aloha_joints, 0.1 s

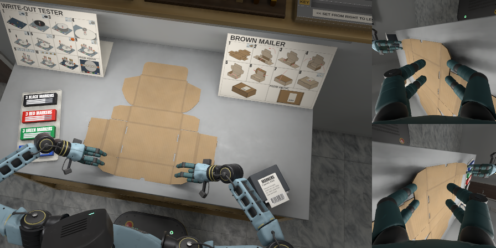R joints 50 86 -65 125 -53 53 109, 359 -170 896, 0 77 -64, 0 64 77, 55, tips 18 -39 130, 19 32 131, -19 32 131, -19 -39 130. L joints 46 86 -61 126 -54 53 109, 359 172 896, 0 -76 -65, 0 65 -76, 38, tips 19 31 129, 19 -23 129, -19 -23 129, -19 31 130. Torso joints 630. Base. Camera 122 -240 2165, 33 7 -94, 17 -99 -2
[0.801, 1.505, -1.057, 2.193, -0.941, 0.930, 1.911, 0.34, 0.019, 0.031, 0.129, 0.019, -0.023, 0.129, -0.019, -0.023, 0.129, -0.019, 0.031, 0.130, 0.865, 1.507, -1.131, 2.189, -0.925, 0.922, 1.896, 0.49, 0.018, -0.039, 0.130, 0.019, 0.032, 0.131, -0.019, 0.032, 0.131, -0.019, -0.039, 0.130, 0.630, 0.000, 0.000, 0.000]

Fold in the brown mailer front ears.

[0.824, 1.456, -1.042, 2.229, -0.959, 0.910, 1.998, 0.38, 0.019, 0.031, 0.130, 0.019, -0.029, 0.130, -0.019, -0.029, 0.130, -0.019, 0.028, 0.131, 0.892, 1.464, -1.111, 2.228, -0.944, 0.905, 1.991, 0.40, 0.018, -0.032, 0.130, 0.019, 0.030, 0.131, -0.019, 0.030, 0.131, -0.019, -0.030, 0.131, 0.629, 0.000, 0.000, 0.000]
